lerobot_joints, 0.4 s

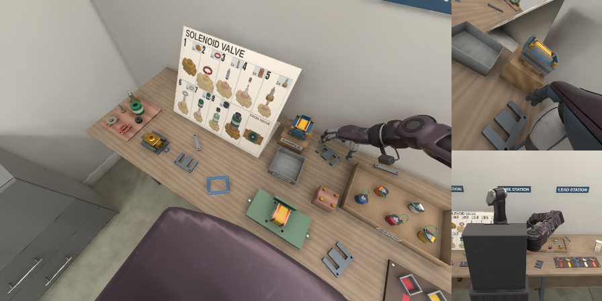R joints 90 39 -117 76 134 -40 -64, 549 -125 739, 0 0 -100, 25 97 0, 81, tips 13 -8 104, 20 87 105, 5 87 105, -8 33 55, -18 33 50. Torso joints 532. Base. Camera 108 33 1236, 42 26 -87, 53 -85 0
{"j1.pos": 90.1, "j2.pos": 38.5, "j3.pos": -117.1, "j4.pos": 75.7, "j5.pos": 134.0, "j6.pos": -40.2, "j7.pos": -63.5, "grip.pos": 100, "thumb_x.pos": 13.0, "thumb_y.pos": -8.2, "thumb_z.pos": 103.6, "index_x.pos": 20.1, "index_y.pos": 87.0, "index_z.pos": 105.1, "middle_x.pos": 5.0, "middle_y.pos": 87.0, "middle_z.pos": 105.2, "ring_x.pos": -8.4, "ring_y.pos": 33.5, "ring_z.pos": 55.3, "little_x.pos": -17.7, "little_y.pos": 33.0, "little_z.pos": 49.8, "t1.pos": 531.9, "forward.pos": 0.0, "left.pos": 0.0, "turn_left.pos": 0.0}

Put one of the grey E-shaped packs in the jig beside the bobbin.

{"j1.pos": 89.8, "j2.pos": 38.3, "j3.pos": -117.0, "j4.pos": 75.4, "j5.pos": 133.7, "j6.pos": -39.5, "j7.pos": -63.0, "grip.pos": 100, "thumb_x.pos": 13.1, "thumb_y.pos": -8.3, "thumb_z.pos": 103.6, "index_x.pos": 20.3, "index_y.pos": 86.8, "index_z.pos": 104.9, "middle_x.pos": 5.0, "middle_y.pos": 87.2, "middle_z.pos": 105.2, "ring_x.pos": -8.4, "ring_y.pos": 33.4, "ring_z.pos": 55.3, "little_x.pos": -17.4, "little_y.pos": 33.1, "little_z.pos": 49.7, "t1.pos": 531.9, "forward.pos": 0.0, "left.pos": -0.1, "turn_left.pos": 0.0}
